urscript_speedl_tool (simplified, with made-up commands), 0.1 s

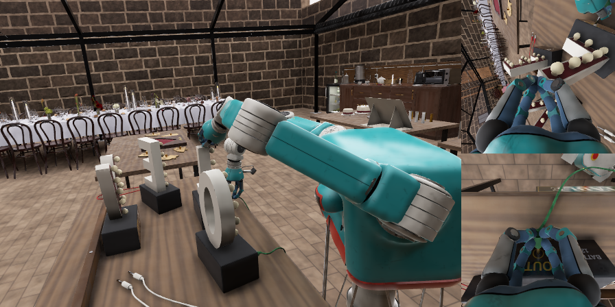R -30 498 1116, -12 99 -5, -46 -10 -88, 12, tips 0 -11 122, 11 0 121, 0 15 123, -14 0 123. L -109 231 995, -49 57 67, 81 58 9, 0, tips 0 5 124, 6 0 124, 0 -6 124, -5 0 123. Base. Camera 546, -2 27 96, 100 8 0

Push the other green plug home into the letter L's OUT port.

right: speedl(in_tool([0.000, 0.000, 0.000, 0.00, 0.00, 0.00]), a=5)
right: rq_move(255)
right: set_thumb([0.000, 0.000, 0.000])
right: set_index([0.000, 0.000, 0.000])
right: set_middle([0.000, 0.000, 0.000])
right: set_ring([0.000, 0.000, 0.000])
left: speedl(in_tool([0.000, 0.000, 0.000, 0.00, 0.00, 0.00]), a=5)
left: rq_move(255)
left: set_thumb([0.000, 0.000, 0.000])
left: set_index([0.000, 0.000, 0.000])
left: set_middle([0.000, 0.000, 0.000])
left: set_ring([0.000, 0.000, 0.000])
set_base([0.000, 0.000, 0.00])
